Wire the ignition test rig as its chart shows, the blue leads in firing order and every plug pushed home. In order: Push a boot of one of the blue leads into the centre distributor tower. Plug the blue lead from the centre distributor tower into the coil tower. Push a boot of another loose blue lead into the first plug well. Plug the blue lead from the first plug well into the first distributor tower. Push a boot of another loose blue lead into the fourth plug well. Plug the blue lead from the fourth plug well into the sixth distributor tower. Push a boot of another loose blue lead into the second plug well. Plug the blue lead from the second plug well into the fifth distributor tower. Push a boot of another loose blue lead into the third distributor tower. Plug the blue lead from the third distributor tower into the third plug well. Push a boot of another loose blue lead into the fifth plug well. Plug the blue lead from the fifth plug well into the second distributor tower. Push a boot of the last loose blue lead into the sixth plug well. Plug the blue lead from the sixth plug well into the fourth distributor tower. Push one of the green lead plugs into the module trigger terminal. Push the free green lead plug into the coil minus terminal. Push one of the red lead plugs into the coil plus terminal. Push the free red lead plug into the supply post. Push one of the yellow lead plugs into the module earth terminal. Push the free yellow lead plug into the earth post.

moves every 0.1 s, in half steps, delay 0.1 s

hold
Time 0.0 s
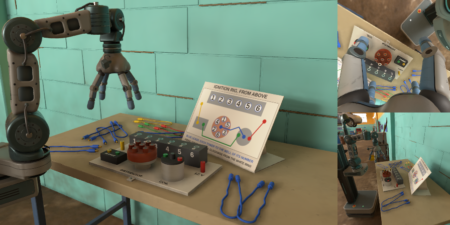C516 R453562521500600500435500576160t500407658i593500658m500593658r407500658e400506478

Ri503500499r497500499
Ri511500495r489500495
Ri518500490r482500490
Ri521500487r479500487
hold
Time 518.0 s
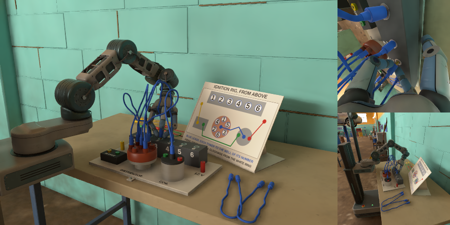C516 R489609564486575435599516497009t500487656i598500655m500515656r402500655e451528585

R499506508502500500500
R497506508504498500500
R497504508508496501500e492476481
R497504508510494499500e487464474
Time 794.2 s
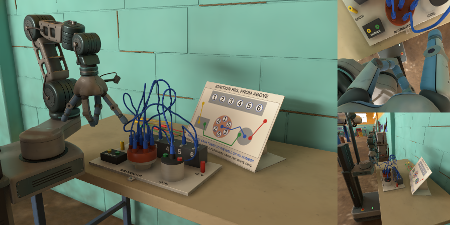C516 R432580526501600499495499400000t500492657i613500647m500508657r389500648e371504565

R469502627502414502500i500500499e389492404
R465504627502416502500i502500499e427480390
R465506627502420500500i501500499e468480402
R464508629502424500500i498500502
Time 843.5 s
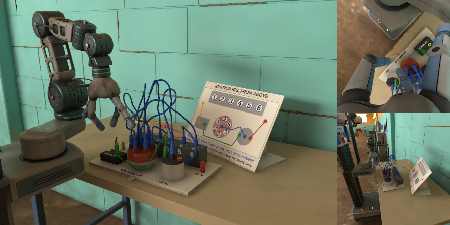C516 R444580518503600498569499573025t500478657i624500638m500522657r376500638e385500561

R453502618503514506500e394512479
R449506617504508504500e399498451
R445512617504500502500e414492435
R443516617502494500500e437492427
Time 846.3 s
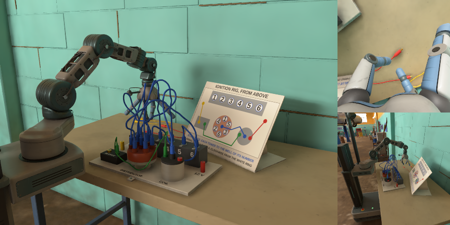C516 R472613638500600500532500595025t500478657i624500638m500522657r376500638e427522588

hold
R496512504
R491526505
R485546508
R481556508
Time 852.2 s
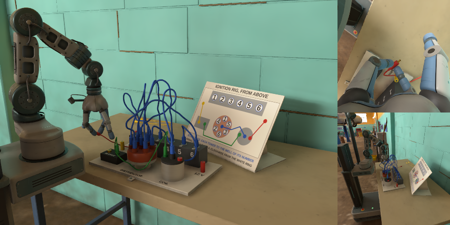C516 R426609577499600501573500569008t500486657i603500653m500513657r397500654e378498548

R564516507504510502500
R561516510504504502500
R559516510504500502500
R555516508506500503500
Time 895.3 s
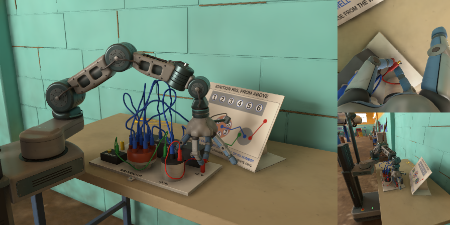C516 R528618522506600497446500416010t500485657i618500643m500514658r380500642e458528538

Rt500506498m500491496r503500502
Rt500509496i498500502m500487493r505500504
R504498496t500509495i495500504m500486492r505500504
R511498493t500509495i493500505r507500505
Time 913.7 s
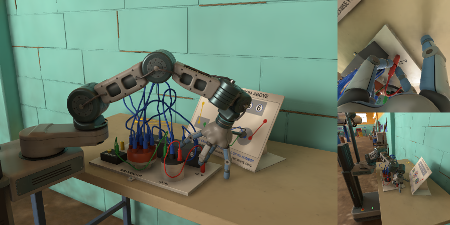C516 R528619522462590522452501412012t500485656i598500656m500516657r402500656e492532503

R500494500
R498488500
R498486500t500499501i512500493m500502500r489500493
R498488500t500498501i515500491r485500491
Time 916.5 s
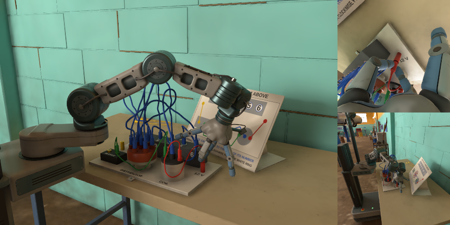C516 R528616522462590522452501412006t500489656i615500645m500514656r385500646e492533502

Ri493500505r506500504
Ri493500505r507500505
Ri493500504r506500504
Ri493500504
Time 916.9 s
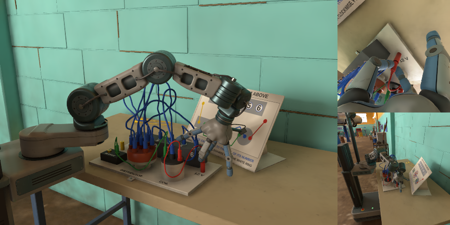C516 R528616522462590522453501412006t500489656i606500651m500514656r393500652e492533502

Ri493500504r500500499
Ri493500504r500500499
R500496500r501500500
Rr506500503
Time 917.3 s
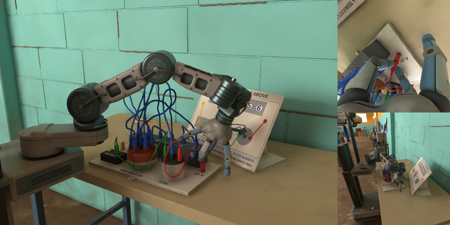C516 R528616522462590522453501412006t500489656i599500656m500514657r395500652e492533502

Rr508500504
hold
hold
R500502500
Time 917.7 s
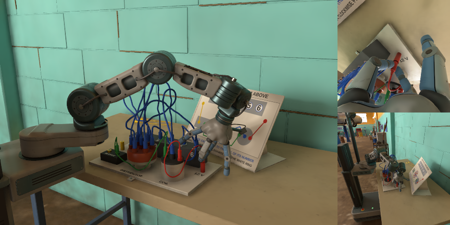C516 R528616522462590522453501412006t500489656i598500656m500514657r402500655e492533502

R500506498
R502510498
R502514500
R502512500
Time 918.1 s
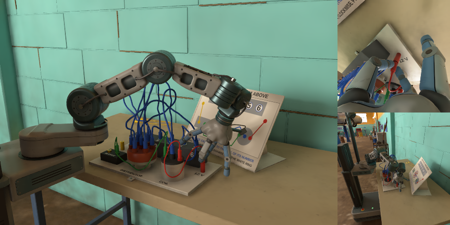C516 R528617522462590522453502412006t500489656i598500656m500514656r402500656e492532502

hold
hold
R504512500
R504514500
hold
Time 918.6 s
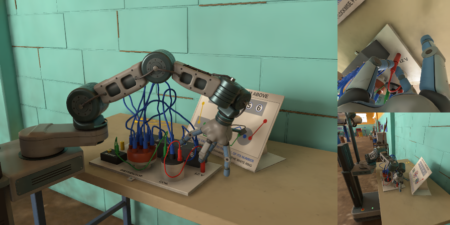C516 R528617522462590522453501412006t500489656i598500656m500513656r402500656e492533503

hold
R500506500
R498498500t500516491m500475484
Rt500506497m500491495
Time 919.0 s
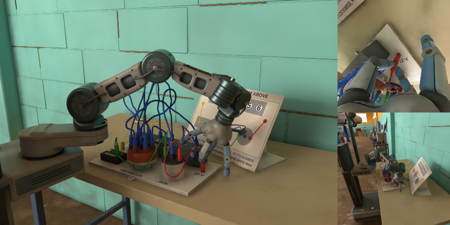C516 R528616522462590522452501412006t500489656i598500656m500513656r402500656e491532503

Rt500499500m500501500
R500500500t500497500m500503500
R500500500t500496500m500505500
Rt500493500i513500493m500507500r487500493
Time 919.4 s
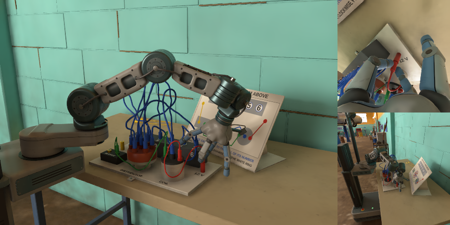C516 R528616522462590522453501412012t500485656i598500656m500516656r402500656e492532502

Rt500493501i515500491r482500489
Ri515500491m500503501r480500488
Ri513500491m500501501r485500489
Ri512500490r490500492
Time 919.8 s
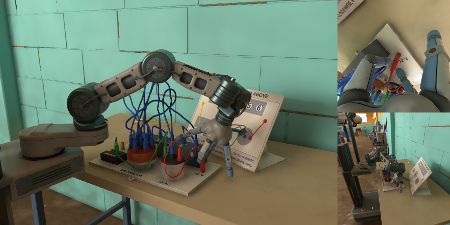C516 R528616522462590522452501412024t500478657i614500647m500522657r382500644e492532502

Ri510500492r494500495
hold
Ri503500497r498500498
Ri502500498
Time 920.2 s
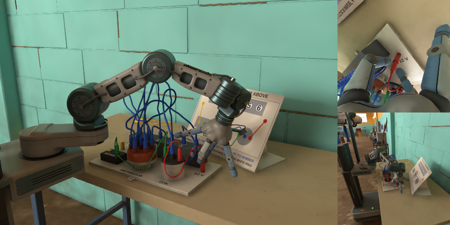C516 R528616522462590522453501412024t500478657i623500639m500522658r376500639e492532502

hold
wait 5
R506486497497500494500
R513470493493500487500e467446531
R519454488490500481500
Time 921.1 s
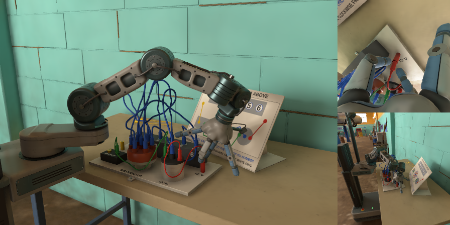C516 R529614521466592520452502412024t500478657i624500638m500522658r376500638e489527505

R532446483486498476500
R551444475485498472500
R567446473483496472500t500501500m500498500
R580448482483496472500t500504498i498500501m500494497r501500501
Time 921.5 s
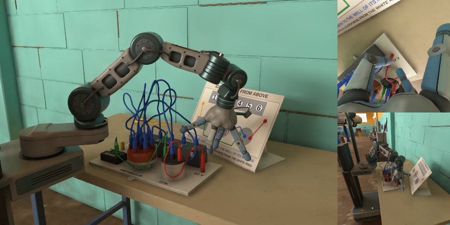C516 R540603516484598510454502411024t500478657i624500638m500521658r376500638e482518510

R583450499485496472500t500504500i500500499m500495500r500500499
R570456538488498477500t500504500i500500499
R552466576490498483500i501500499m500498501r499500499
R534476600493500489500t500504500i501500500m500496500
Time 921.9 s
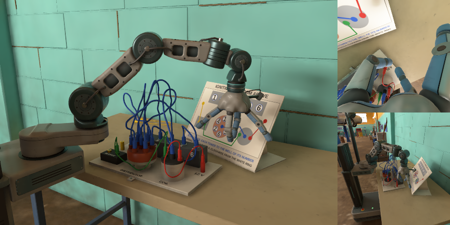C516 R555594522499600502455501411015t500483657i624500638m500517657r376500638e484520517

R517480610495500491500t500504500m500495500
R488486611497502494500t500504500
R460490608t500504500m500496500
R433494600498502498500t500504500m500495500
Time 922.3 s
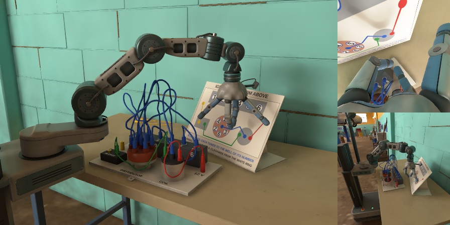C516 R553591546503600500454501411006t500487657i624500638m500512657r376500638e481519531

R416498588500504498500t500504500m500495500
R407500585t500504500m500495500
R405500583t500504500
R403500582500498502500t500505497i499500501m500491495r502500502e435466529
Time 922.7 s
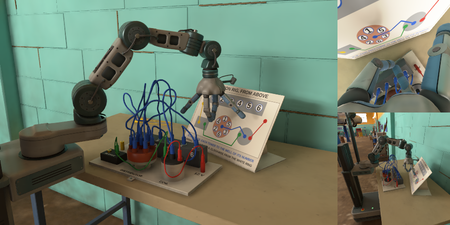C516 R534590564505600500453502412000t500491658i624500638m500508658r376500638e466508541

R401502580498496502500t500508496i494500506m500487493r507500506e437470526
R400502576498492500500t500503498i493500506m500494497
R397504578500488502500t500503499i493500506r507500506
R395506577500484502500i496500503r507500505
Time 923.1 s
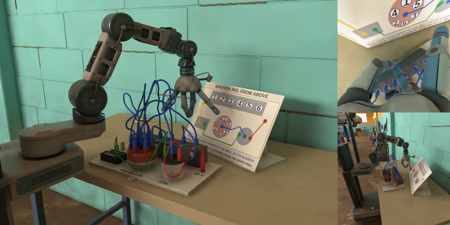C516 R513591581505600499458501409000t500492657i618500643m500507658r382500643e452502546

R399506578500480502500i497500502
R401506580498472502500t500503498i498500502m500495497r502500502
R403510584498462502500i496500502r503500502
R406514587498452502500t500502498i497500502
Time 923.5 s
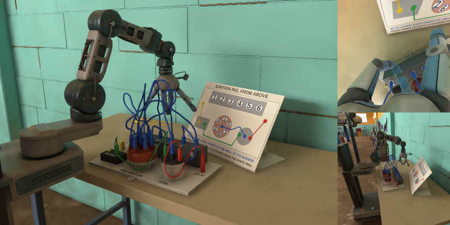C516 R491593598504600499477500403000t500492657i615500646m500507658r386500647e441500553

R410514591498446502500i499500501r501500500
R414516593498438502500i498500501r501500500
R418518596498430502500m500496498
R420522596498428502500i499500500
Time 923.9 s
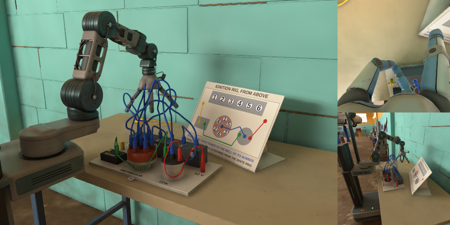C516 R473596618504600499522498403000t500491657i612500648m500507657r389500648e435502564

R423524597498430500500i499500500
R434530594498434500500
R444534591498440502500t500502499
R455540586498448502500r499500500
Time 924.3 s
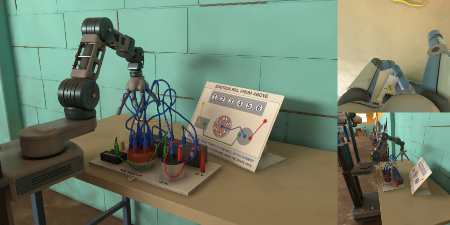C516 R458602638504600498566496425000t500491657i611500648m500507657r389500648e431508579

R463546583500452502500i501500500
R470548577500458502500
R476550574500462502500m500497498
R480550572498464502500
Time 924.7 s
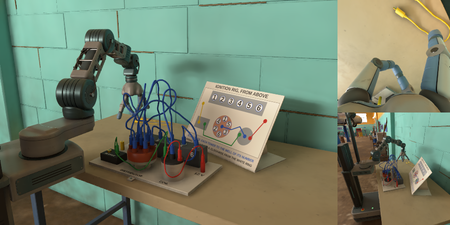C516 R452611653503600497585496447000t500491657i612500648m500507657r388500648e429517590

R481546570498464500500
R484536555500472500500
R490524537502482500500
R498512518502492500500
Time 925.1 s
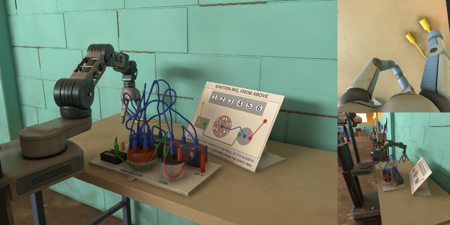C516 R447620667503600496595496470000t500491657i612500648m500507657r388500648e426534603

hold
hold
hold
hold
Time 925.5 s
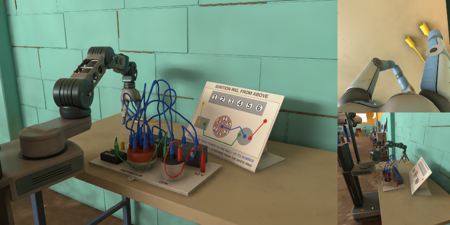C516 R448621668503600497595496471000t500491657i612500648m500507657r388500648e426535604

R499510490497500506500
R498520480493500509500
R502528478493500509500
R500530484495500506500
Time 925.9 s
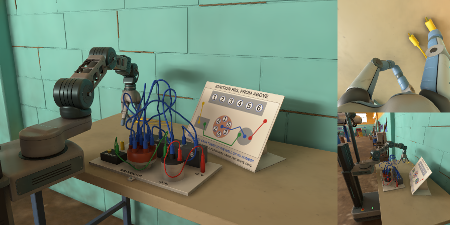C516 R447625665499600493596499471000t500491657i612500648m500507657r388500648e429537603

R497526486
R496520483
R493510475
R489504467
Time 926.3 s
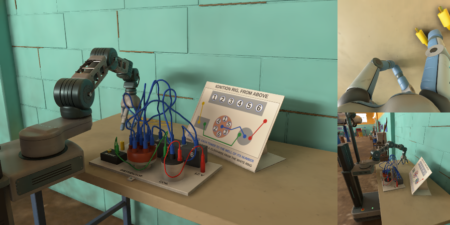C516 R446629661498600492596500471000t500491657i612500648m500507657r388500648e429535602

R486500460
R488500459t500501499
R486498460e504472476
R486498460e504474476
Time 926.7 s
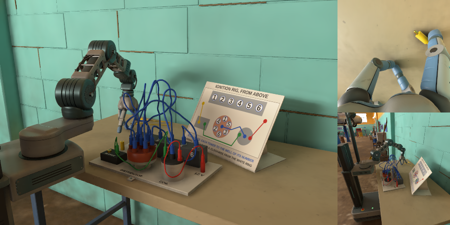C516 R443629652498600493596500471000t500491657i612500648m500507657r388500648e429527597

R488500459t500502499m500497498
R488496463
R492478477
R499460492498500502500
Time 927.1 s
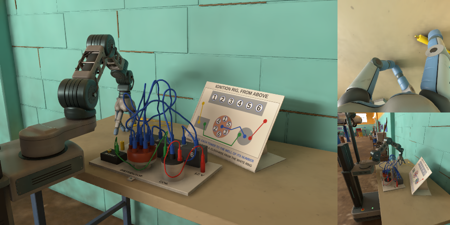C516 R441627645498600493596500471000t500491657i612500648m500507657r388500648e429521592

R500456500
R502462504
R500476504
hold
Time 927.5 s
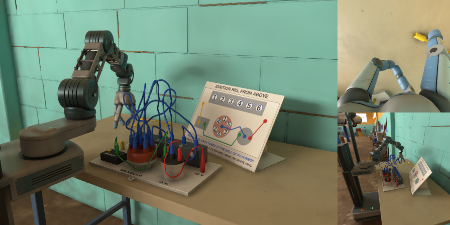C516 R441620645497600492596500471000t500491657i612500648m500507657r388500648e428518590

R500500500
hold
hold
hold
R503496508502482500500t500500499i501500499m500499499r499500499
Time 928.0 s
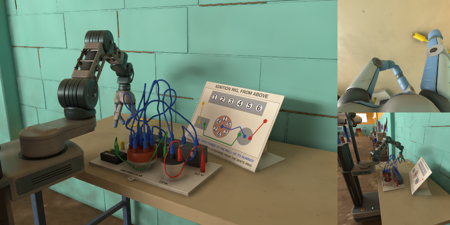C516 R441620645497600492596500471000t500491657i612500648m500507657r388500648e428518590

R506490517504460500500t500494500i506500496m500506500r494500496
R511484525506436503500t500487501i510500492m500514501r490500492
R515480532508420503500t500486501i511500491m500516501r489500491
R516478536508414503500t500491501m500512501
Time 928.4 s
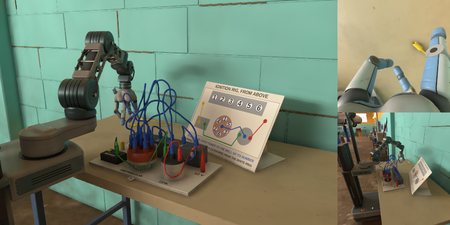C516 R443617651499600495599502513018t500480657i620500642m500518657r380500642e429520591

R516480536508412501500m500506500
R516486536506410501500
R516492536506410501500m500500499
R516502538504410500500t500501500m500499500
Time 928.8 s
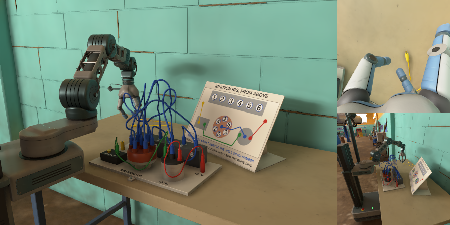C516 R447613658500600499570501572028t500477657i624500638m500523657r376500638e431524593

R516508538502410498500
R516510538500410498500
R516510536500414500500
R513510530500430500500
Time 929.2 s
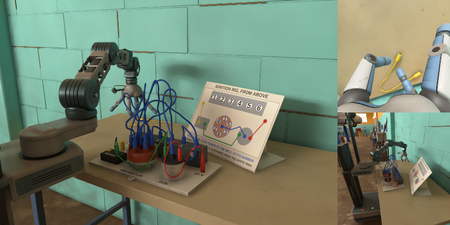C516 R451615666500600500511500599026t500478657i624500638m500522657r376500638e433533599

R508508521500450500500
R505502511502474500500
hold
R502500500500500498500
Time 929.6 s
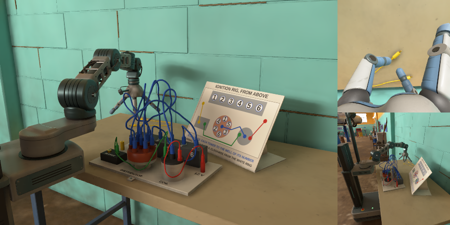C516 R452616669500600500487500599026t500478657i624500638m500522657r376500638e433537601

hold
R498500502500500500500
hold
hold
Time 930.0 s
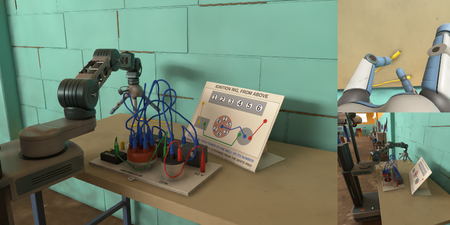C516 R452616669500600500487500599026t500478657i624500638m500522657r376500638e433538601

hold
R494516497
R486534497
R482550498
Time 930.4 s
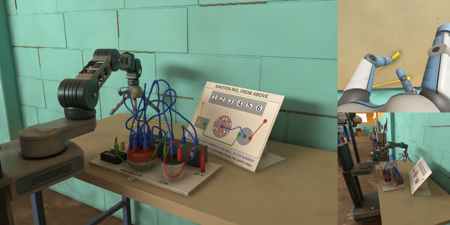C516 R450619669500600500488500599026t500478657i624500638m500522657r376500638e432538601

R484556498
R490548497
R496532498
R500516500
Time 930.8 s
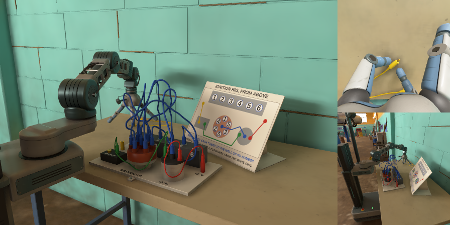C516 R448629669500600500488500599026t500478657i624500638m500522657r376500638e432541602

hold
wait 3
Rt500505500m500496500
hold
Rt500505500m500496500
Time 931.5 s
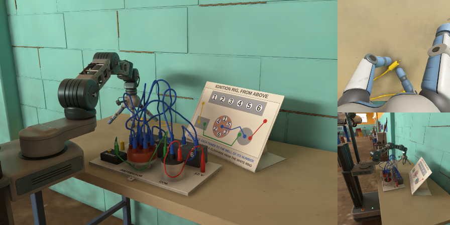C516 R448630669500600500488500599024t500478657i624500638m500522657r376500638e432541602

Rt500505500m500496500
Rt500505500m500496500
Rt500505500m500496500
Rt500505500m500496500
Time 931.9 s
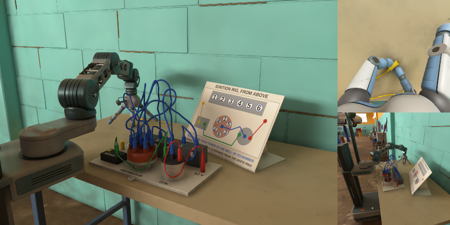C516 R448630669500600500488500599011t500486657i624500638m500516657r376500638e432541602

Rt500501499m500499499
Rt500503498i498500502m500494497r502500501
Rt500504497i494500505m500492496r505500505
Ri493500506r507500506
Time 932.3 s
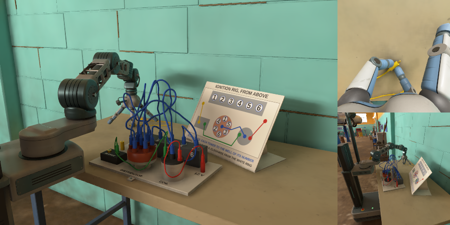C516 R448630669500600500488500599009t500487657i623500639m500515657r377500639e432541602

Ri493500506r507500505
Ri493500505r507500505
Ri493500505r507500505
Ri494500504r507500505
